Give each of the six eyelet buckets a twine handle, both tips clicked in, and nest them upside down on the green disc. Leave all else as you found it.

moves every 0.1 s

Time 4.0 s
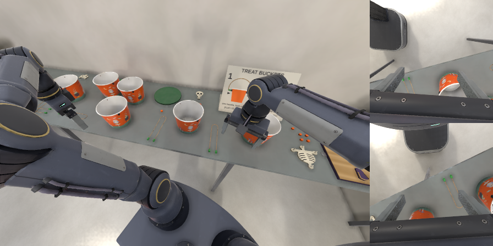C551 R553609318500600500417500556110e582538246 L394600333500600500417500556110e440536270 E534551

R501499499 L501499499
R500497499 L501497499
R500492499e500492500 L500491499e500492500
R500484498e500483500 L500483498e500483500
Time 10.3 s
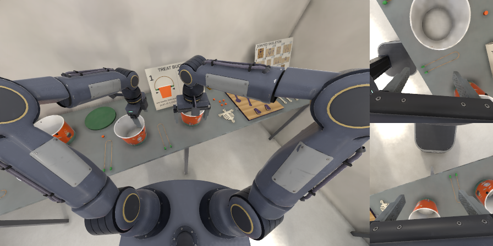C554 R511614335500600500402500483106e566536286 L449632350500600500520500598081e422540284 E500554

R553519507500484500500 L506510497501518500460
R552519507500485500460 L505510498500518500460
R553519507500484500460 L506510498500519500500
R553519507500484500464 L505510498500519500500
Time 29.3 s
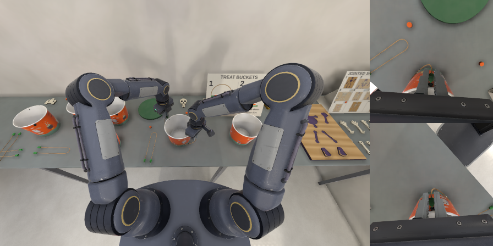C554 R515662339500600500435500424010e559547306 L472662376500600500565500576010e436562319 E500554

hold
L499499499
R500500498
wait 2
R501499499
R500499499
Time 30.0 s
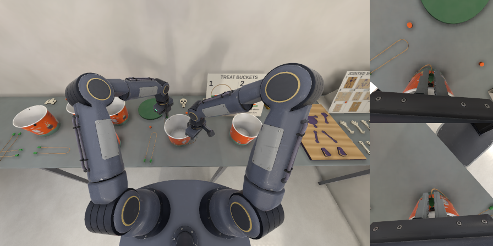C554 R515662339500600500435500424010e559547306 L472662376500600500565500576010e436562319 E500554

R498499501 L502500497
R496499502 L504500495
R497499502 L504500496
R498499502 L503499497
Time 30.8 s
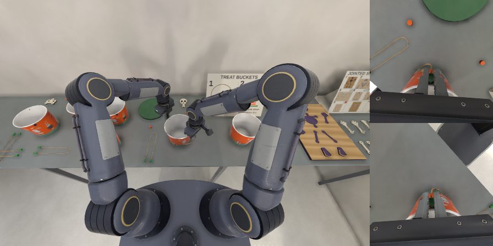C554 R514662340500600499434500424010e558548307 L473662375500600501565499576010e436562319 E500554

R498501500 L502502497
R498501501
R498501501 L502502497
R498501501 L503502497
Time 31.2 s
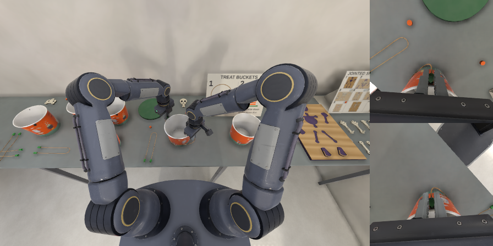C554 R514663340500600499434500424010e557548307 L473663375500600501565499576010e436562319 E500554

hold
R498500501 L503501497
R497499502 L504501496
R496499503 L505500495
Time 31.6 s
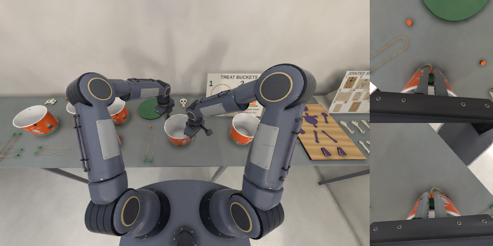C554 R513663340501600499434500424010e557548308 L473663375500600501565499576010e437562319 E500554

R495499504 L506500494
R494498504 L506500493
R493498505 L507500493
R492498505 L507500493
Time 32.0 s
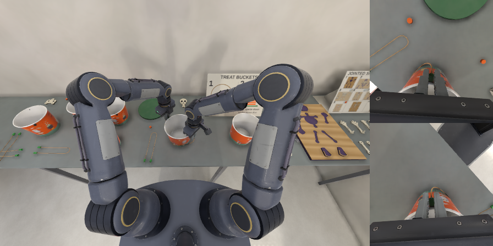C554 R513663341501600498434500425010e556549308 L474662374499600501565500576010e437561318 E500554

R493498505 L506500494
L507500493
R493498505 L508500493
L508501494
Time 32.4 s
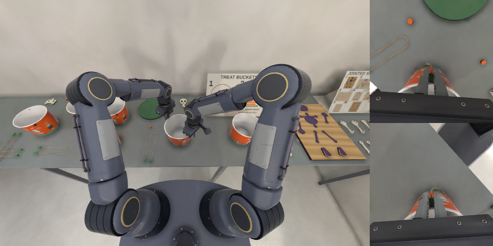C554 R513663341502600498434500425010e556549309 L474662374498600502565500576010e437561318 E500554

R496498502 L505501496
R499498500 L502501498
R501498499 L500500499
R502499498 L499500500
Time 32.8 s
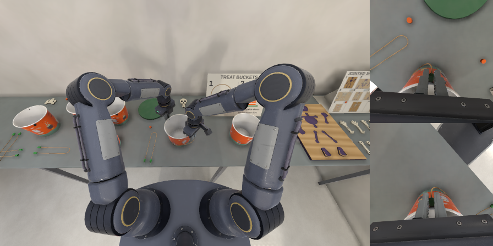C554 R513663341500600500435500424010e557548308 L474663374500600500565500576010e437562319 E500554

L498500501
R502500497
L498500500
hold
R502500497500500499520 L498500500500500501516
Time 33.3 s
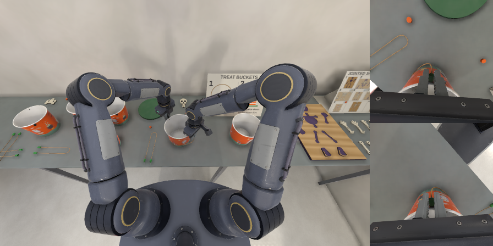C554 R513663341499600500435500424010e557548307 L474663374501600500565500576010e436562319 E500554

hold
hold
hold
hold
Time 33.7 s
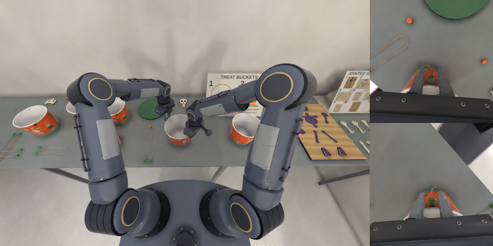C554 R513663340500600500435500424030e557548307 L474663374500600499565500576026e437562319 E500554

R501499499
hold
hold
R500497499 L499496500
R501486498e508497496 L494479504
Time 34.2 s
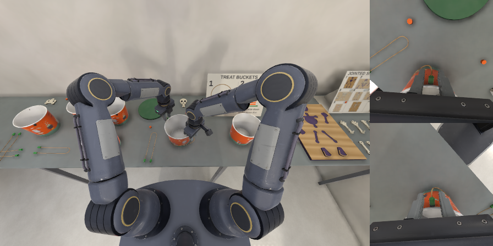C554 R513662340500600500435500424030e557548307 L473662375500600500565500576026e437562319 E500554

R500474497500500500510 L489462507500499500500
R493470497501500499500 L490462505499493498500
R481475498503500497500 L494475500498488496500
R466486499505500495500 L496486498497483495500
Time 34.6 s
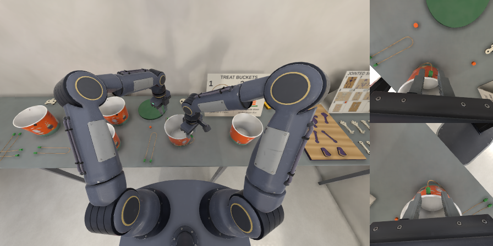C554 R508651340503600503435504424040e558544302 L470649377504600498557499582026e434558315 E500554

R456496500507500494500 L498490497496481495500
R451502500507499494500 L499491497496481495500
R451503500507500494500 L499491497496482495500
R451503500508500494500 L499491497496481495500
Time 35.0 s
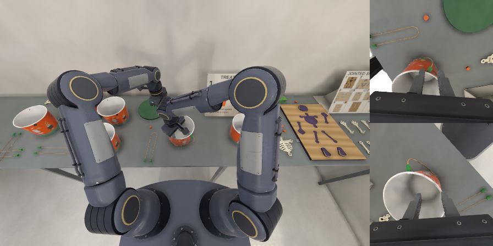C554 R488652340512599513436517425040e540546304 L469646376512599494532501595026e432557313 E500554

R454503500508500494500 L500492497496482495500
R471501499 L500494497498488497500
R489500499
R501499500
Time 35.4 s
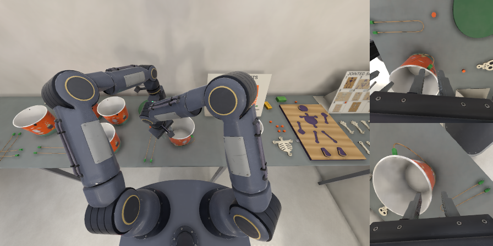C554 R478653340516597518437524427040e527550303 L469644375516598494518503598026e431556312 E500554

hold
hold
hold
R504512501 L501496498498493498500
R507525504 L501493497497485496500
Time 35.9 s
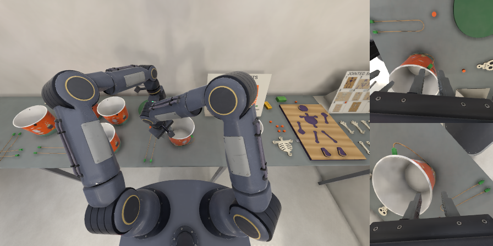C554 R479654341516597518437524426040e526550304 L469643375517598493515504599026e430556312 E500554

R507531505 L499491497496481495500
R505527504500500500460 L499491496496481494500
R504517502 L500490496496481494500
L500490496496481495500
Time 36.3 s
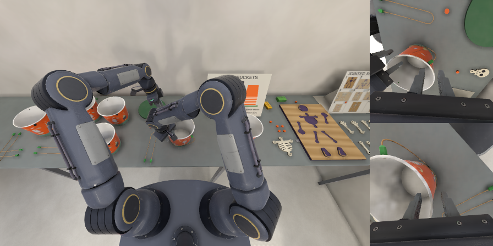C554 R481665343516597518437524426040e524555308 L469640374527596494489509599026e428554309 E500554

L500490497496481495500
L500491497497482495500
L501495498498489497500
L501497498499496499500
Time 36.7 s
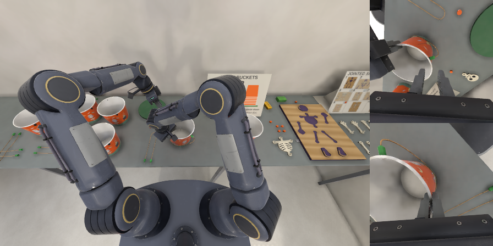C554 R481665343516597518437524426004e524555308 L469637373534594497467515593026e426552306 E500554

L501499499
hold
R501496499 L501499499500499500500
R502479499501499500500 L501496498499492498500
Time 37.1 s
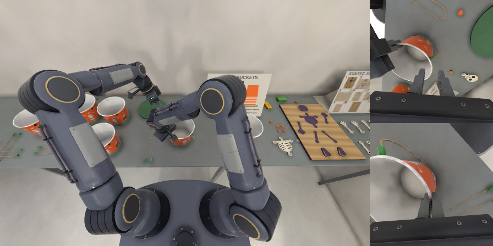C554 R481664343516597518437524426004e524555308 L469637373534594497465516592026e426552306 E500554

R503462499501498501500 L500493497497485496500
R503463499501495503500 L500490496495482495500
R504474499501492504500 L500490496493482495500
R505483499501491505500 L500491497491483495500
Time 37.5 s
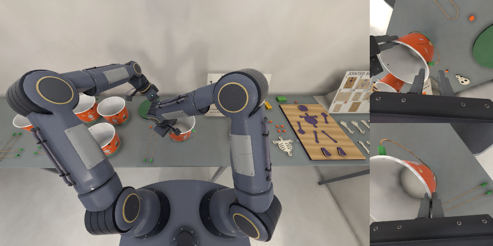C554 R482651343510597520442522422004e532548304 L468633372541591499445526579026e425550303 E500554

R505483499501491505500 L500491497490484495500
R506483500501491505500 L500490496489485494500
R506483499501491505500 L500490495489484494500
R506483499501491505500 L500490495489484495500
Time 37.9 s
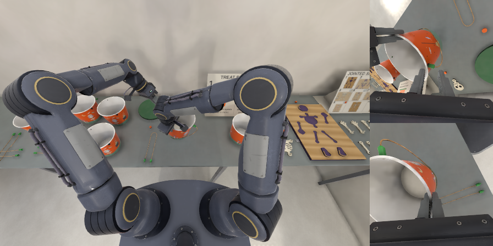C554 R484645343500597522451520415004e541544301 L468630371549587495432542560026e424550302 E500554

R505483498501491505500 L501490496489484495500
R505482499502491505500 L501490496488484494500
R506483499501491505500 L500491496489484494500
R506484499501491505500 L500491496489485495500
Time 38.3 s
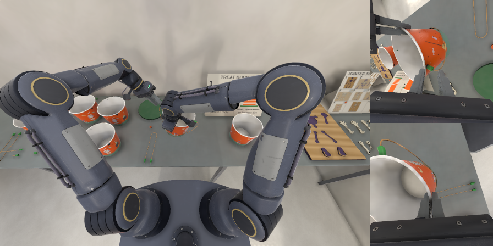C554 R486638343490597523461518410004e550541298 L468626370557582494425555535026e423550301 E500554

R507486498501491506500 L500490496489485495500
R506489498502492507500 L500490497489484495500
R505492499502494508500 L500490496489484495500
R503495499502495508500 L501490496489484494500
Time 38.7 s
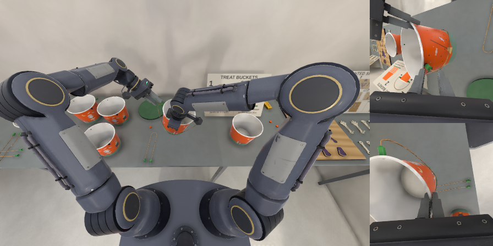C554 R488634343478595524469516406004e559539295 L467622369564577495424564509026e421549299 E500554

R503496499503496509500 L500490497489484494500
R502496499503496510500 L500491497489484495500
R503496498502496510500 L500490497489484495500
R503496499502496510500 L500490497488485495500
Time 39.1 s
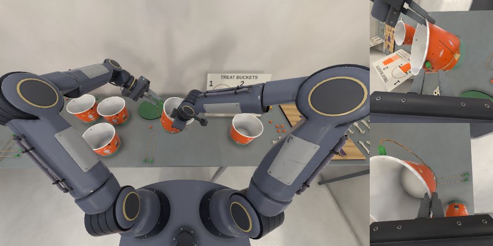C554 R489633342464590525473516405004e566539293 L467618368571571498430569481026e420547297 E500554

R503496499503496510500 L500490497488486495500
R503496499503496510500 L500490496486487494500
R503497498502496510500 L500490496485489494500
R503497499502496510500 L499491496484490495500
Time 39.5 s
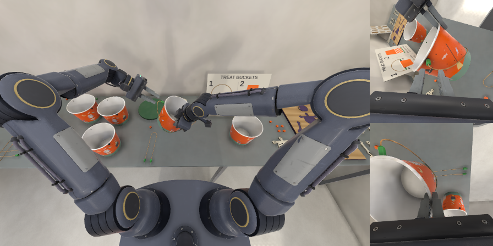C554 R490632342450583526476515404004e574541292 L467615367576565497441567455026e420547296 E500554

R504497499503496510500 L499490496483490495500
R504497498503496509500 L500490495484490495500
R504497498502496509500 L500490495483490494500
R503497498502496510500 L500490496484490494500
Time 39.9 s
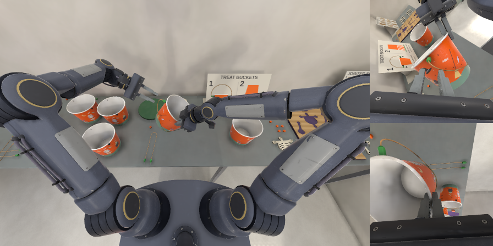C554 R491631342438575525479516403004e583545293 L467611366582558494454558432026e419547296 E500554

R503497498502496510500 L500490497484490495500
R504497498502496510500 L500490496484490495500
R504497498502496510500 L500489496483490494500
R504496499502498510500 L500490496483490494500
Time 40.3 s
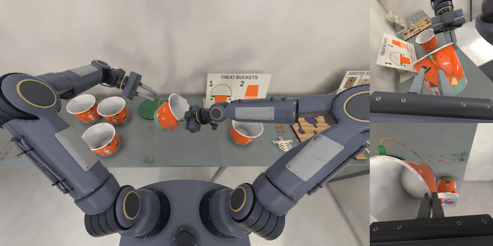C554 R492630342427564524482516403004e594553295 L466607365587550493469543415026e419547296 E500554

R504496499501500511500 L499490497484490495500
R504496498500500511500 L499490496484490495500
R504496498500500511500 L499489496484490495500
R504496499500500511500 L500490497483490494500
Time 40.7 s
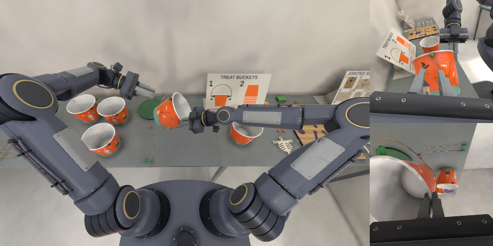C554 R494628342418553524480513403004e605564297 L466603364591542496485523404026e418547295 E500554

R505496499500500511500 L499490497483489494500
R505496498500500511500 L499490497484490495500
R505496498500500511500 L499490497485491495500
R505496498500500511500 L500493498490494497500
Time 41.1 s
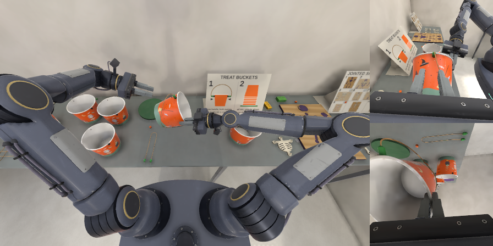C554 R496627342411539524478509403004e615578297 L465599363594534500499501400026e418546293 E500554

R505496499501500511500
R505496499501500511500
R505496498500500511500 L503500498
R505496498500500511500 L520498497
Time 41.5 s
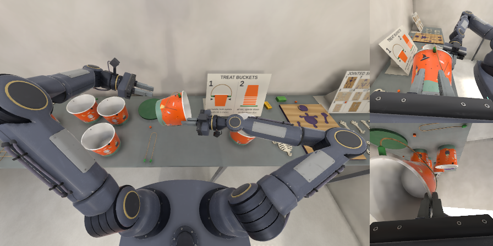C554 R498625341406525524477506403004e623595296 L466599363594534500500500400026e418545292 E500554

R505496498500500511500 L539495496
R506496499500500511500 L550493495
R506495499500500511500 L551494494
R506495498500500511500 L549494494
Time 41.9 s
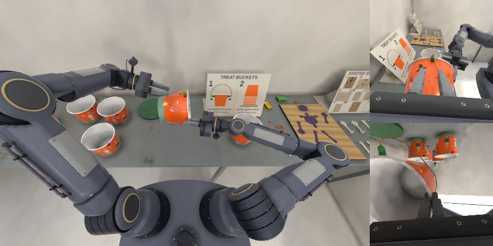C554 R500624341403511524476502403004e626614292 L486597361594534500500500400026e422543291 E500554

R505496498500500510500 L545494495
L529496497
R501499499501500503500
hold
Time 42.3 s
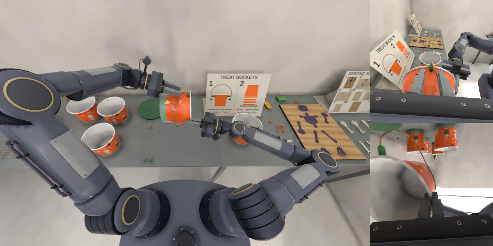C554 R502623341403503524476501403004e627625289 L496596361594535500500500400026e425542291 E500554

R499499499500500500500
hold
hold
hold
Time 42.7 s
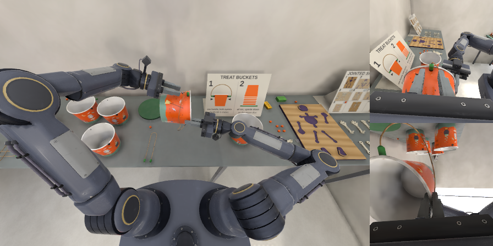C554 R502623341403504524476501403004e627625290 L496596361594534500500500400026e425542291 E500554

hold
hold
L499499498
hold
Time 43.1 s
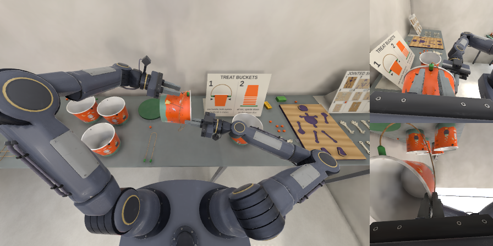C554 R502623341403503524476501403004e627625289 L496596361594534500500500400026e425542291 E500554

hold
hold
hold
hold
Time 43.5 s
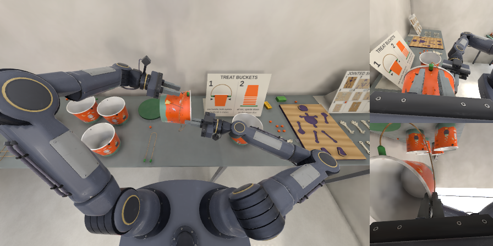C554 R502623341403503524476501403004e627625290 L496596360594534500500500400026e425542291 E500554

hold
hold
hold
L511503499500500498500
L521507499501499497500
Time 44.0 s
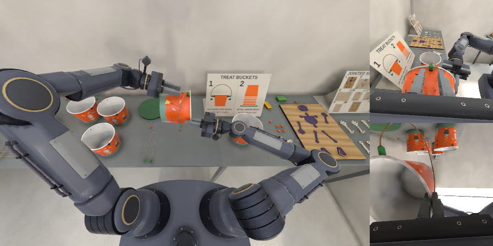C554 R502623341403504524476501403004e627625290 L497596361594534500500500400026e425542292 E500554

L525508499
L522506498
L513503498
L504501499
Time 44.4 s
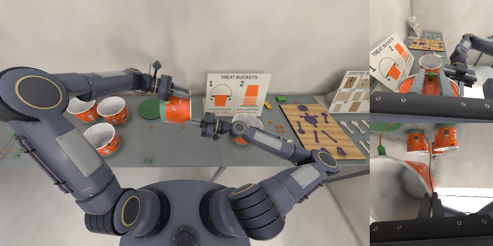C554 R501623341403503524476501403004e627625289 L506599360595532501501500400026e427543294 E500554

hold
L499499499500500500474
hold
hold
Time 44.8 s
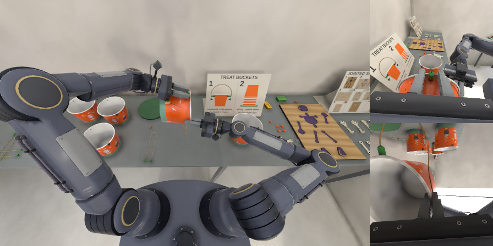C554 R502623341403503524476501403004e627625289 L506599361595532501501500400026e427543295 E500554

hold
hold
hold
hold
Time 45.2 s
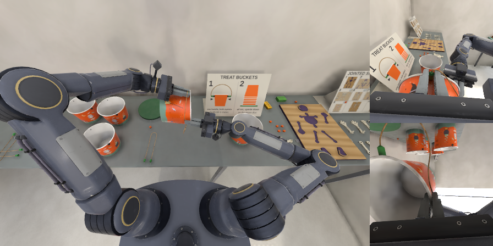C554 R501623341403504524476501403004e627625290 L506599361595532501501500400011e427543295 E500554

hold
hold
hold
R500499499500500500532
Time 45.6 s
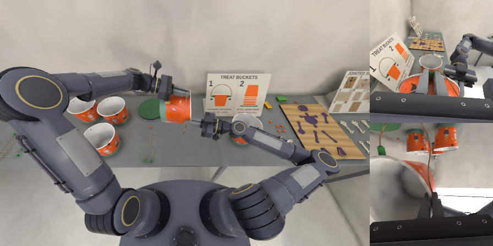C554 R502623341403504524476501403004e627625290 L506599361595532501501500400011e427543295 E500554

hold
hold
hold
R499500499
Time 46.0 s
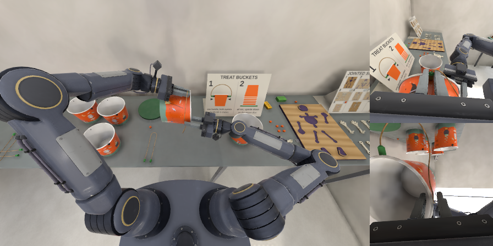C554 R502623341403504524476501403029e627624289 L506599361595532501501500400011e427543295 E500554

hold
hold
hold
R500499499
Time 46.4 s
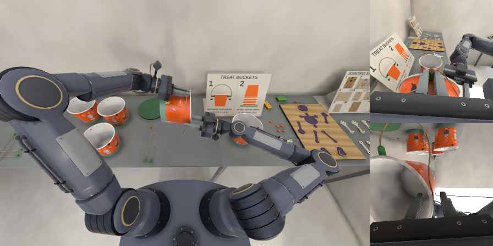C554 R501623341403503524476501403036e627625290 L506599361595532501501500400011e427543295 E500554

R515499496
R535499491
R541502491500499496500 L492503497500504504500
R532506495499498490500 L479508495501510510500
